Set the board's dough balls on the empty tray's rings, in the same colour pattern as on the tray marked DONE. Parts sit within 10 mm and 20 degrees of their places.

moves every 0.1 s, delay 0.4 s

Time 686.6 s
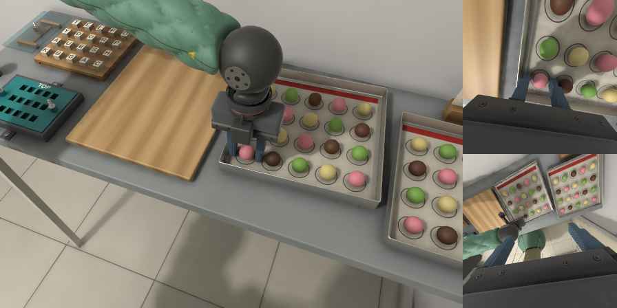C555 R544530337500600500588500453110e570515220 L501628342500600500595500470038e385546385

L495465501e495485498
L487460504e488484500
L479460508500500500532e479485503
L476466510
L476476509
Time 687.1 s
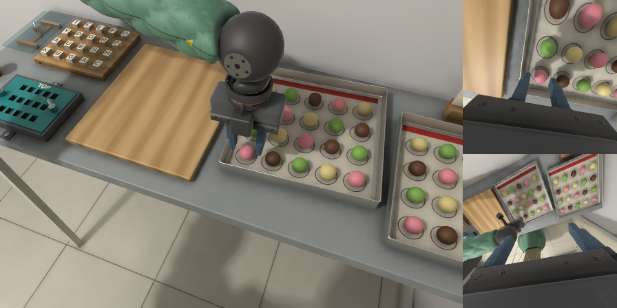C555 R544530337500600500588500453110e570515220 L500622342500600500595500470038e384542385

L480483507
L485488506
L492494503
hold
L499499499
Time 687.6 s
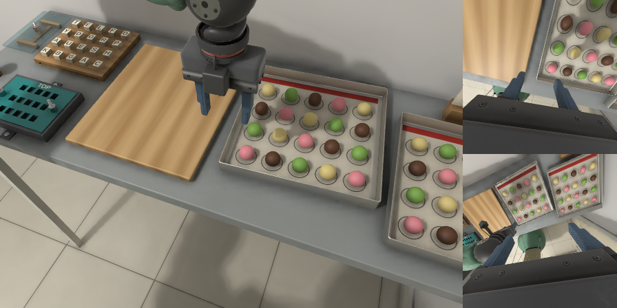C555 R544530337500600500588500453110e570515220 L491603346500600500595500469069e372533386

hold
hold
hold
hold
hold
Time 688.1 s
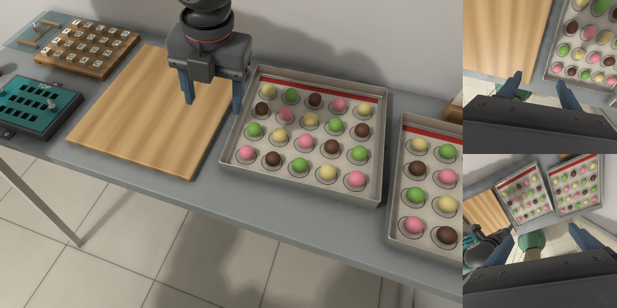C555 R544530337500600500588500453110e570515220 L487601347500600500595500470070e368532386

hold
hold
hold
hold
hold
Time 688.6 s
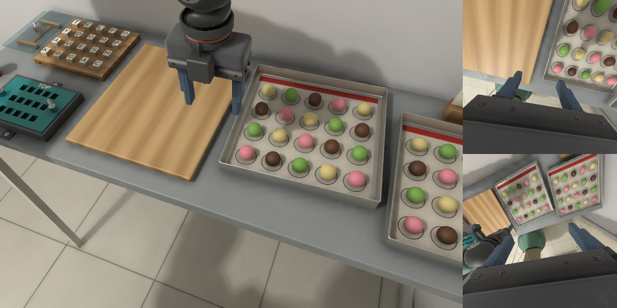C555 R544530337500600500588500453110e570515220 L487601347500600500595500470070e367532386

done
